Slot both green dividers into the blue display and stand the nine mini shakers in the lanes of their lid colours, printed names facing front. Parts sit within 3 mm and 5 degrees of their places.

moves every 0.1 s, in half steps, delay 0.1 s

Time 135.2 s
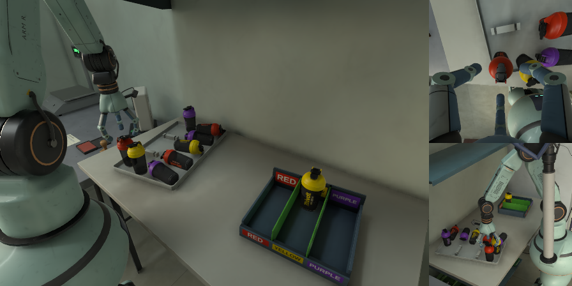C531 R412593433500600500539500408076t500454646i540523646m460523646e414463378

R500526500499508501500t500505500i496498500m504498500
R503554500499514501500
R501558501500510500500t500505500i496498500m504498500
R500548500t500505500i496498500m504498500
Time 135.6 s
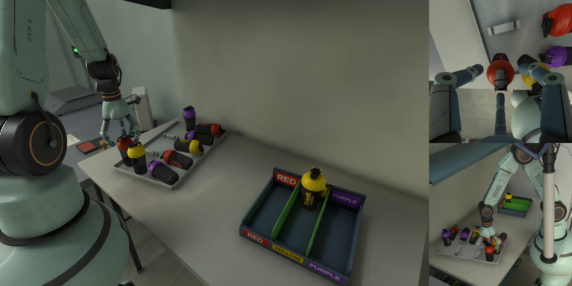C531 R412600433500600499534500406069t500458646i537522646m463521646e414466383

R499528499t500505500i496498500m504498500
Rt500505500i496497500m504498500
Rt500505500i496497500m504498500
Rt500505500i496497500m504498500
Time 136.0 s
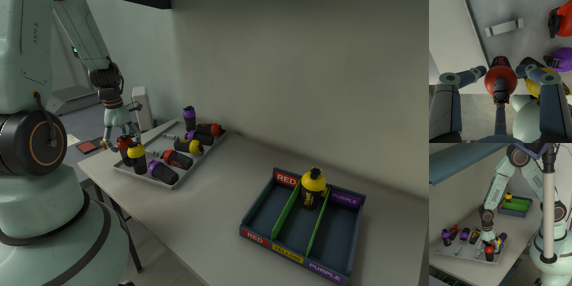C531 R412605433500600500533500406059t500464646i533519647m467519646e414469388

Rt500505500i496498500m504498500
Rt500501500i499499500m501499500
Rt500504498i493496498m506496498
Rt500509497i488493496m511493496
R500496500t500511496i485492495m514491495
R503472500t500511497
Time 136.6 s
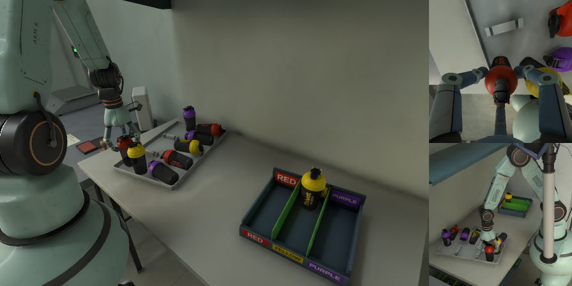C531 R412605433500600500533500406053t500467646i530517646m470518646e414469388

R508444503500496500500i487492496
R523422511500484500500
R544414519500470500500m514493496
R570432521500452500500
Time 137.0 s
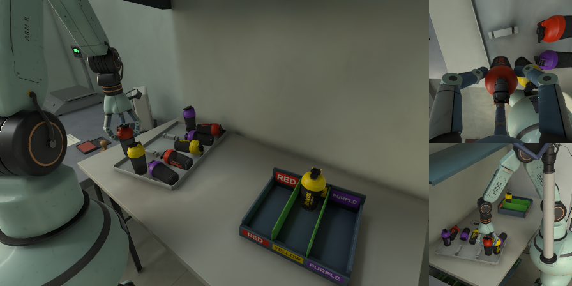C531 R416592435500600500541500409052t500467646i530517646m469518646e415464380

R590462516500438500500
R599484497499430499500
R602496476499428499500
R600500459500428500500
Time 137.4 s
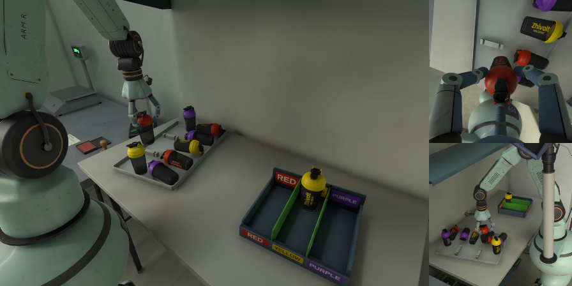C531 R435584436500600500577500437052t500467646i530517646m470518646e420462374

R599500449500428500500
R598500447499430499500
R596500448500430497500
R598500450500430497500
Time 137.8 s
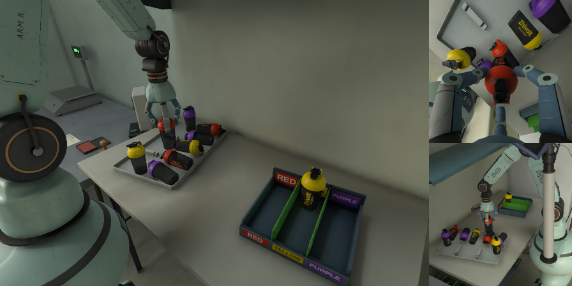C531 R457584425499600500599501485052t500467646i530517646m470518646e427462370

R599500449499430499500
R599502449499428499500
R601502447499426499500
R601500447499428499500
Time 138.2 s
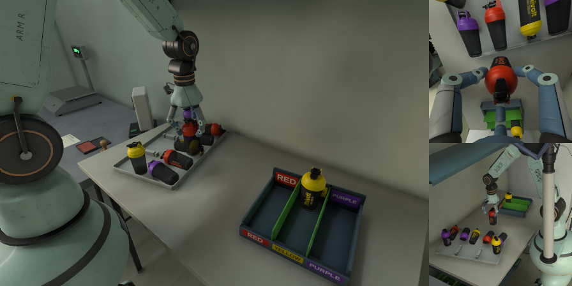C531 R479584414499600500593501537052t500467646i530517646m470518646e434463367

R602500446499426499500
R603502445499424499500
R606502445499424499500
R608500446500424497500
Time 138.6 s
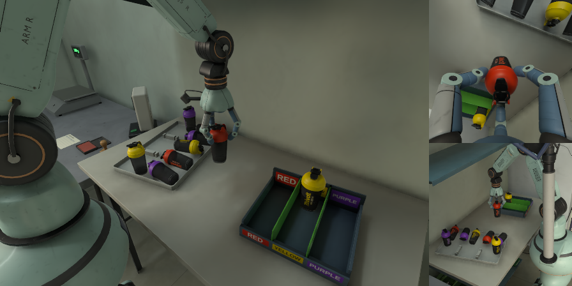C531 R501584402499600500559501581052t500467646i530517646m470518646e444466366

R609500445500422497500
R609502442499422499500m513492496
R608504443499422499500
R602514449499426499500
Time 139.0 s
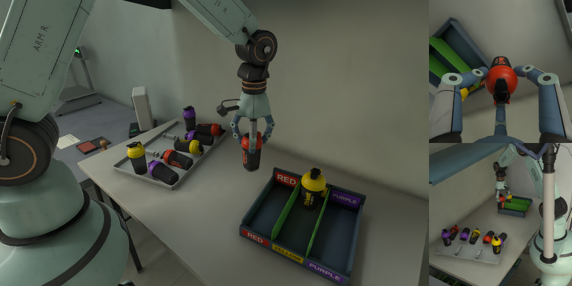C531 R525584389499600500505500600052t500467646i530517646m470518646e457472363

R590526454499436499500
R566544465499452499500
R539558481499470499500
R517556492499484499500
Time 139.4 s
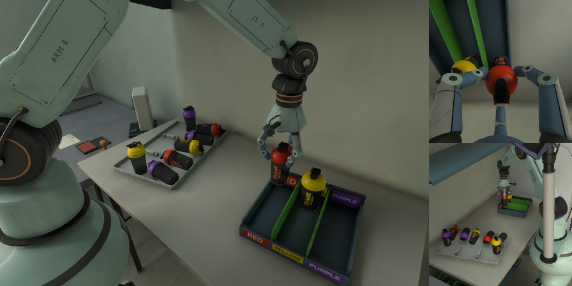C531 R542591380499600500463500593052t500467646i530517646m470518646e470481361

R509544498
R501526499
R500510500501500499500
hold
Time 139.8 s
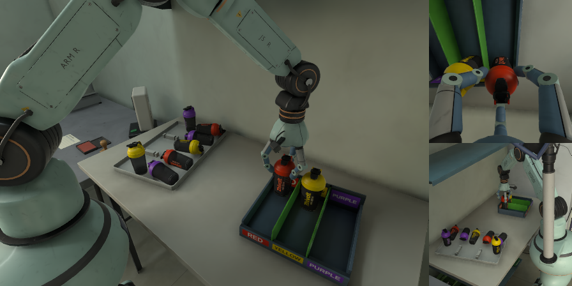C531 R544599379500600500459500591052t500467646i530517646m470518646e475487361

hold
R500508500500502500500
R499518499
R499516499500502500500
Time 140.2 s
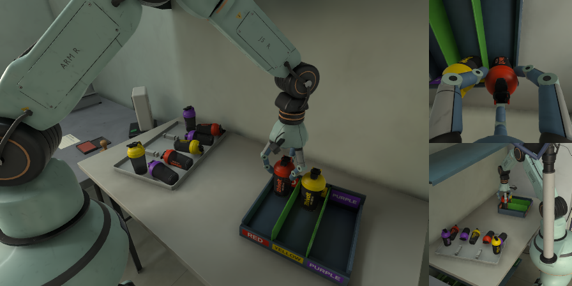C531 R543601379500600500460500591052t500467646i530517646m470518646e476487361

R500508500
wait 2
R500500500
hold
Rt500508498i490495497m510494497
Rt500503499i496498499m503498499
Rt500499500i501500500m499501500
Rt500497500i503501500m497502500
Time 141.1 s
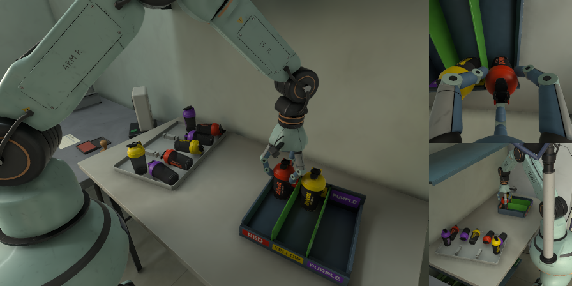C531 R543603379500600500460500592054t500467646i531518646m469518646e476488361

Rt500495500i504502500m496502500
Rt500487500i510506500m490505500
Rt500490500i507505500m493504500
hold
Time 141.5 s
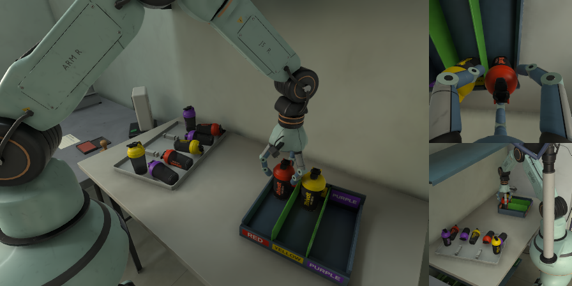C531 R543603379500600500460500592070t500457646i537521646m463522646e476488361

Ri501501500
hold
R500496500
R496470501
R490442504
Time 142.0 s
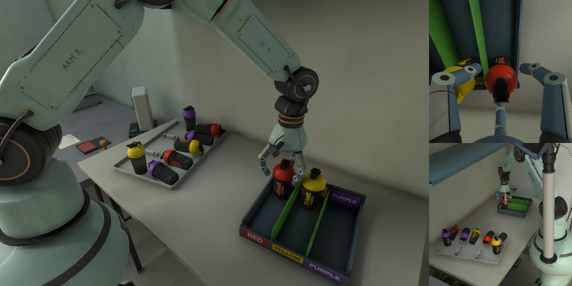C531 R543602379500600500460500592076t500454646i540523646m460523646e476488361

R468430512
R442434520499498501500
R416456530499496501500
R396480537500496500500
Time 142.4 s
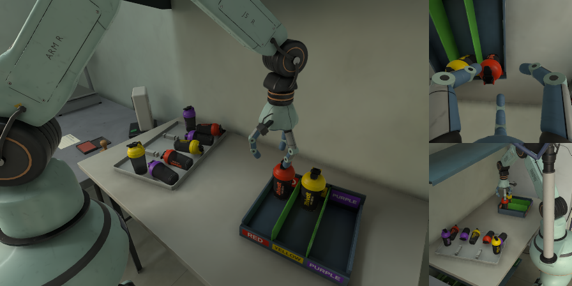C531 R534587382500600500459500591076t500454646i540523646m460523646e467478361

R386494541501496501500
R386498541501496501500
R386500541500496503500
R386500541500496503500
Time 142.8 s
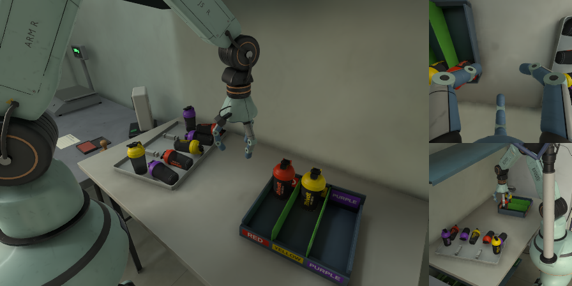C531 R510586391501600500457500590076t500454646i540523646m460523646e452469362

R387500539501496501500
R385500539501496501500
R387500539500496503500
R389500541500496503500
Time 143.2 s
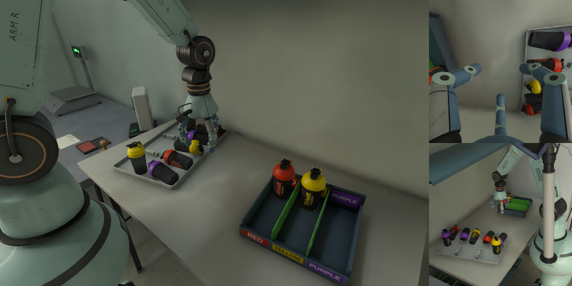C531 R485586400500600500454500589076t500454646i540523646m460523646e438462362

R386500541501496501500
R386500541501496501500
R386500541500496503500
R387500542500496503500
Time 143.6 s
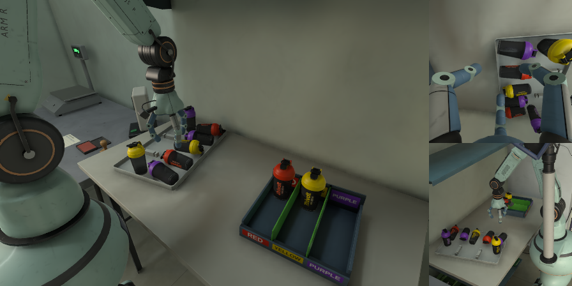C531 R460586408501600500451501587076t500454646i540523646m460523646e427459362

R386500544501496501500
R389500541501496501500
R402506534
R423516529500498503500
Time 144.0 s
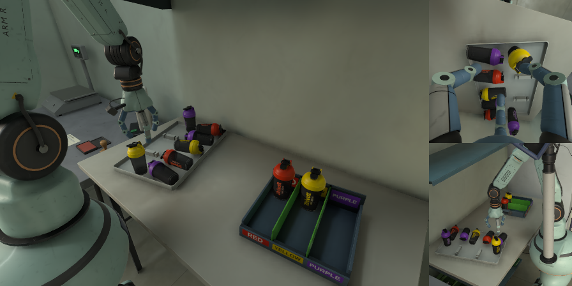C531 R435586417501600500449501586076t500454646i540523646m460523646e420458362

R452528519
R477532510501498501500
R493522504
R499508501501500501500
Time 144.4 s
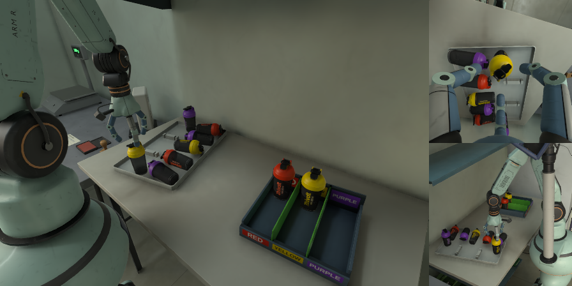C531 R426592420501600500448501585076t500454646i540523646m460523646e418460368

hold
hold
R500518500t500505500i496497500m504497500
R500536497
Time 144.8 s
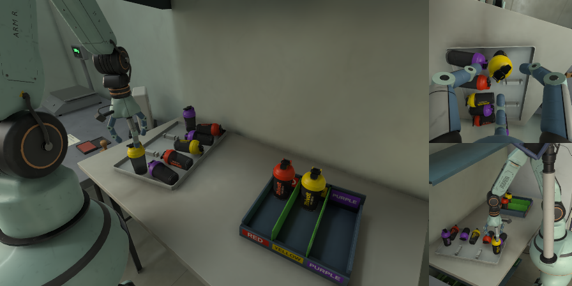C531 R426593420500600500448500585076t500454646i540523646m460523646e418460369

R500544497t500505500i496498500
R500544497t500505500i496498500m504498500
R501538499t500505500i496498500m504498500
R500528500t500505500i496498500
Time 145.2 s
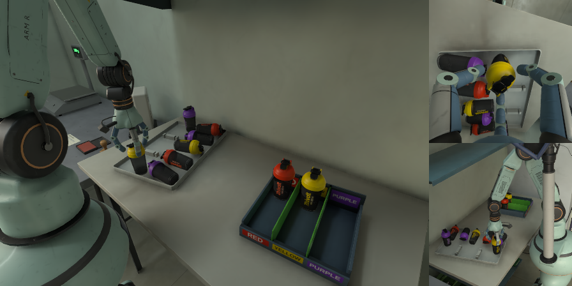C531 R426602420500600500448500585064t500461646i535520647m465520646e420464377

R500514500t500505500i496498500m504498500
Rt500505500i496498500
R500500500t500501500i499499500m504498500
Rt500503499i495497499m504497499
Rt500507498i490494497m509494498
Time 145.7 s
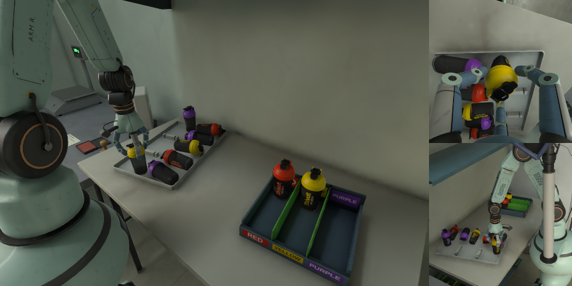C531 R426605420500600500448500585056t500465647i532519647m468519646e421465381

Rt500511497i485491495m514492496
R500496500
R500470500i487492496
R503440500
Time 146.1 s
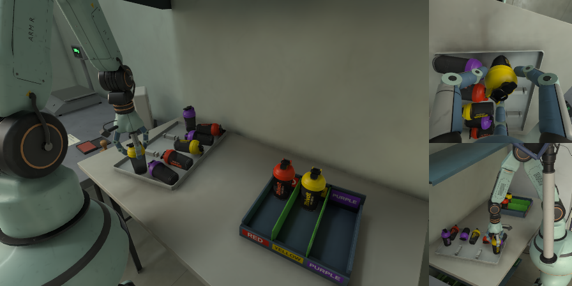C531 R426604420500600500448500585054t500466646i530518646m469517646e421465380

R515418492500498500500
R535412482500494500500
R564434467500488500500
R590466454499484501500
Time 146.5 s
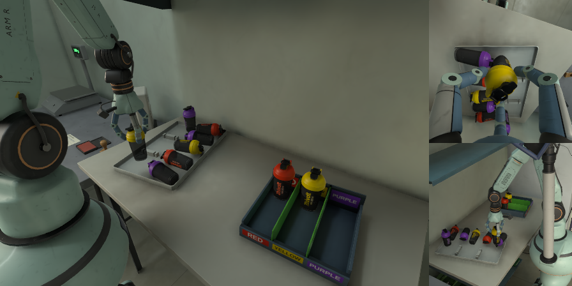C531 R431587417500600501445499584054t500466646i530517646m469517646e418459364

R606488445497482500500
R612498442499480499500
R615502440499480499500
R615502440499480499500
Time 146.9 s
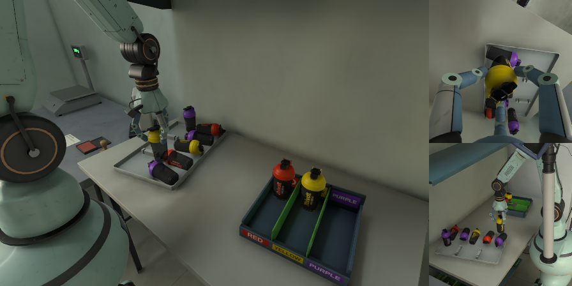C531 R454584405499600501434499575053t500466646i530517646m469517646e421457357

R615502440499480499500
R615502440497480497500
R614502441499480496500
R615502440499480499500
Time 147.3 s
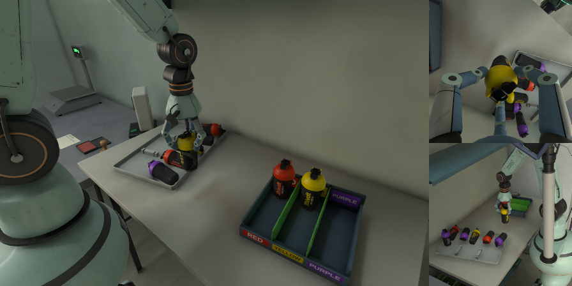C531 R479584392499600500423499564053t500466646i530517646m469517646e429459357

R615504440499480499500
R618504440499480499500
R616502441497480497500
R615504440497480497500
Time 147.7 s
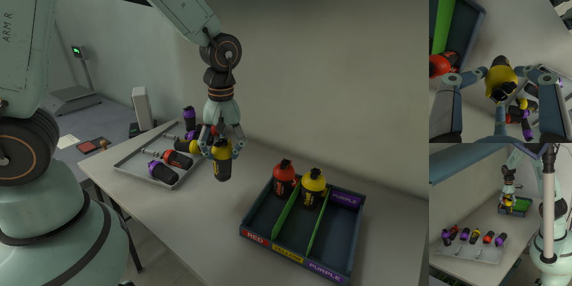C531 R504584379499600501415498552053t500466646i530517646m469517646e442463357

R615504440499480499500
R615504440500480497500
R618504440500480497500
R614504441499480499500
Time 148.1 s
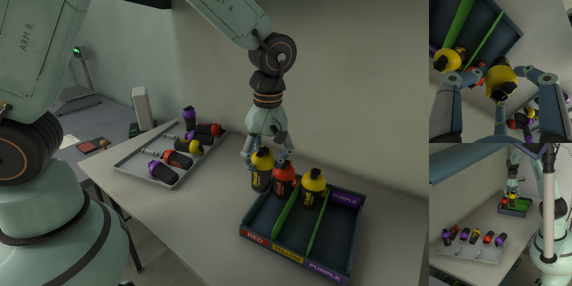C531 R529584366499600501408499539053t500466646i530517646m469517646e457470354

R603510447499482499500
R586520455499484499500
R554544473499490499500
R525562489500496497500
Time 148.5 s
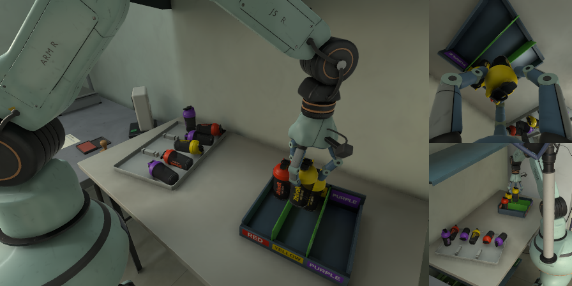C531 R549587355499600500404499526053t500466646i530517646m469517646e473481350

R507562496
R501550499
R500530500
hold
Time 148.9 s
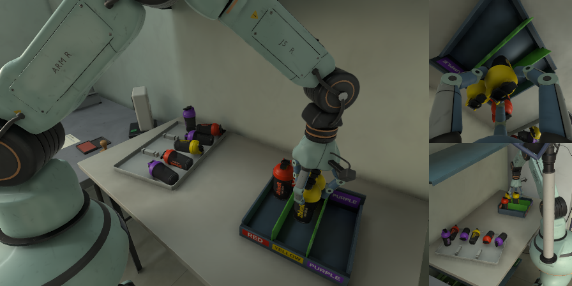C531 R551599355500600500403500526053t500466646i530517646m469517646e479488349

hold
hold
R497510500500498500500
R497518500500496500500
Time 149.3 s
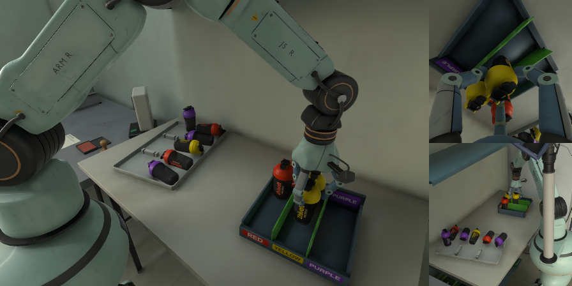C531 R551599355500600500403500526053t500466646i530517646m469517646e479488349

R497516500499496499500
R499508501
hold
Ri488491496m514494496
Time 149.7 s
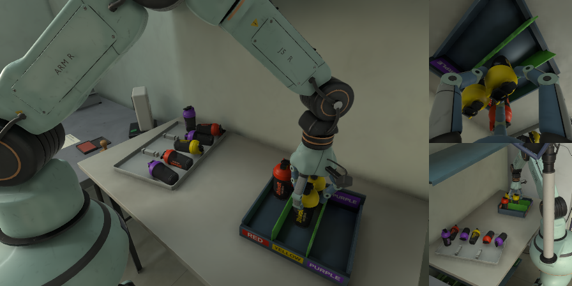C531 R550602355501600500403501523053t500466646i530517646m469517646e480489350

hold
hold
R500500500t500505498i494496498m507496498
Rt500501500i499500500m499500500
Rt500498500i501501500m498501500
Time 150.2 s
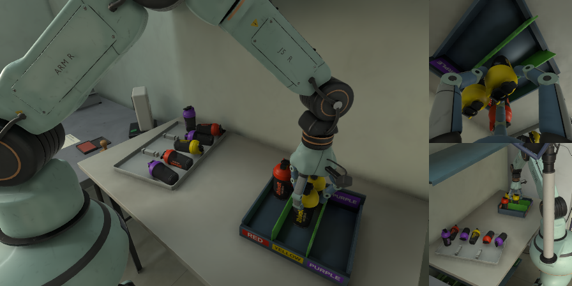C531 R550602355501600500403501523054t500466646i531517646m469518646e480489350

Rt500496500i503502500m496502500
Rt500489500i509505500m491505500
Rt500489500i509506500
Rt500493500i505504500m495503500
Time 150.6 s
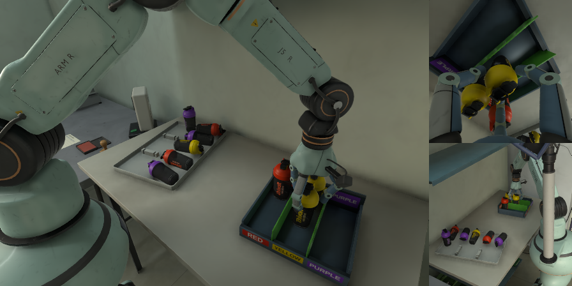C531 R550602355501600500403501523064t500461646i535519646m465520646e480489350

hold
R500484500
R499454501
R492434515
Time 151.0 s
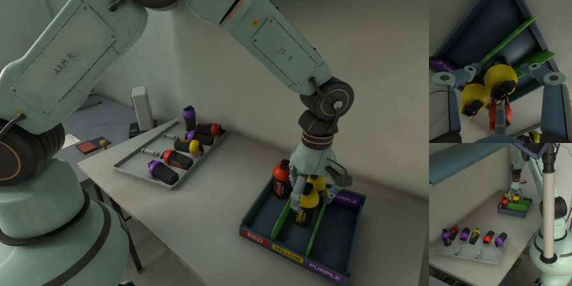C531 R550601355501600500403501523076t500454646i540523646m460523646e479488350

R478432536501504501500
R463448560501506501500
R450474585500508500500
R439492600500510500500
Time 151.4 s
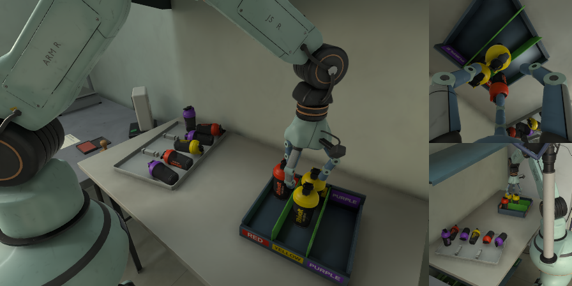C531 R546588362501600500403501526076t500454646i540523646m460523646e472481352

R436500606500510500500
R437502603501510501500
R435504601501510501500
R432504601501510501500
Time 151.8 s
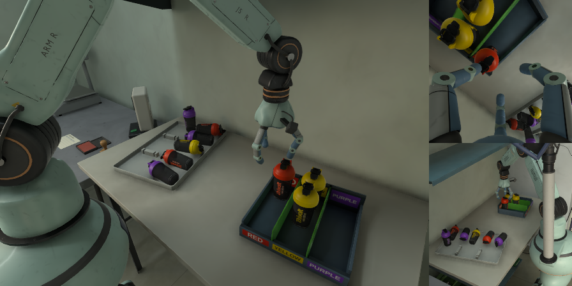C531 R532587384501600500406501533076t500454646i540523646m460523646e463476362

R432502601501510501500
R430504598500510500500
R428504597500510500500
R424502595501510501500
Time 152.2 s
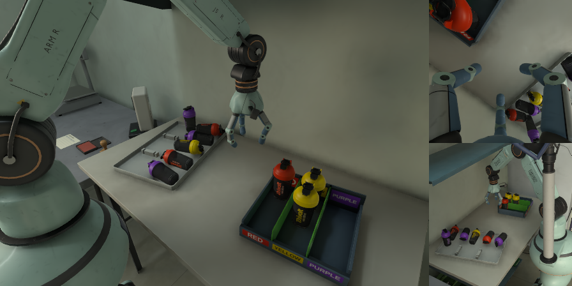C531 R517588406501600499409501540076t500454646i540523646m460523646e456474371

R420502593501510501500
R416504589501508501500
R413504583503510500500
R411502580503510500500
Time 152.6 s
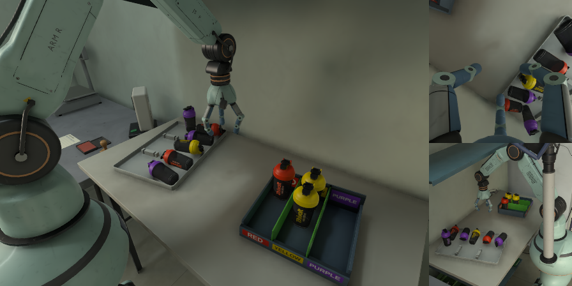C531 R500589427501600499412501547076t500454646i540523646m460523646e449474379

R408502577501510501500
R407504579501510501500
R408504577501510501500
R411504583501510501500
